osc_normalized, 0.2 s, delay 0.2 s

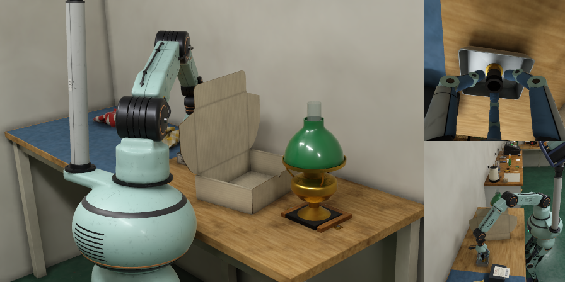R 534 327 832, 0 0 -100, -44 -90 0, 40, tips 0 -28 146, 25 14 146, -24 14 146. Base. Camera -1085 -1191 1592, 71 63 -31, 65 -76 -5

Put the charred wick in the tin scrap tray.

[-0.015, -0.009, 0.252, 0.000, 0.000, 0.000, 0.43, 0.000, 0.000, 0.000, 0.000, 0.000, 0.000, 0.000, 0.000, 0.000, 0.000, 0.000, 0.000]
